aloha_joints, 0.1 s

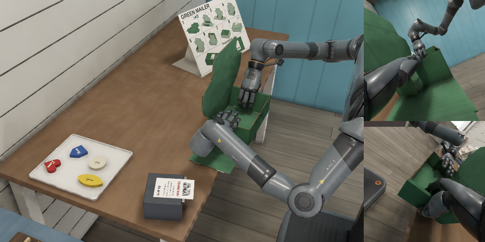R joints 26 55 -29 124 82 -77 -31, 463 -127 809, -1 -5 -100, 8 100 -5, 30, tips 17 34 124, 27 80 125, 6 81 125, -15 79 122. L joints 16 36 -11 101 104 -82 -55, 483 113 789, -17 -50 -85, -10 87 -49, 26, tips 50 -105 74, 33 -143 97, 6 -153 101, -22 -142 99. Torso joints 544. Base. Camera 220 1181 1682, 31 -74 -60, -92 -39 1
[0.284, 0.631, -0.189, 1.771, 1.810, -1.434, -0.955, 0.27, 0.050, -0.105, 0.074, 0.033, -0.143, 0.097, 0.006, -0.153, 0.101, -0.022, -0.142, 0.099, 0.454, 0.968, -0.508, 2.161, 1.437, -1.336, -0.546, 0.31, 0.017, 0.034, 0.124, 0.027, 0.080, 0.125, 0.006, 0.081, 0.125, -0.015, 0.079, 0.122, 0.544, 0.000, 0.000, 0.000]

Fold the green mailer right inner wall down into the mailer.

[0.287, 0.625, -0.199, 1.748, 1.810, -1.441, -0.958, 0.27, 0.055, -0.104, 0.073, 0.033, -0.143, 0.097, 0.006, -0.153, 0.101, -0.021, -0.141, 0.100, 0.411, 0.959, -0.461, 2.149, 1.492, -1.292, -0.599, 0.00, 0.020, 0.061, 0.112, 0.026, 0.064, 0.123, 0.006, 0.072, 0.123, -0.015, 0.074, 0.121, 0.543, 0.000, 0.000, -0.001]
